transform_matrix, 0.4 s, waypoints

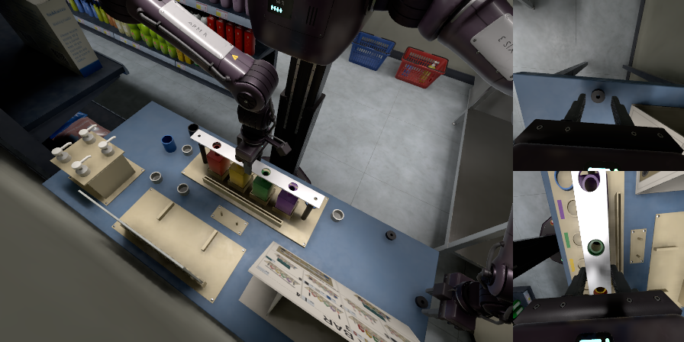R 341 37 150, -1 0 -100, 100 0 -1, 44. L 385 633 30, 0 0 -100, 100 0 0, 47. Base. Camera 677 227 719, -48 -25 -84, -53 85 4
right matrix: -0.003 1.000 -0.005 0.341 1.000 0.003 -0.003 0.037 -0.003 -0.005 -1.000 0.150; gripper: 0.044
left matrix: 0.005 1.000 -0.005 0.385 1.000 -0.005 -0.003 0.633 -0.003 -0.005 -1.000 0.030; gripper: 0.047
base: 0.000 0.000 0.000

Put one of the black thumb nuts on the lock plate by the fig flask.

right matrix: -0.002 1.000 -0.005 0.341 1.000 0.002 -0.003 0.035 -0.003 -0.005 -1.000 0.144; gripper: 0.034
left matrix: -0.003 1.000 0.000 0.384 1.000 0.003 -0.009 0.630 -0.009 0.000 -1.000 0.004; gripper: 0.007
